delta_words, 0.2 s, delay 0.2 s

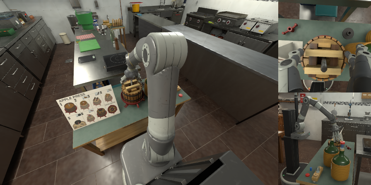R -82 581 662, -14 94 31, 91 0 41, 136, tips 0 -81 177, 30 106 172, 0 78 179, -30 96 175. Base. Camera 834, 0 75 66, 100 0 0

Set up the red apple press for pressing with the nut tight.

R right 17 up 25 away 42 tipnear 1 tipright 1 close 22t500508499i500519485m500484498r500528482 B500500500
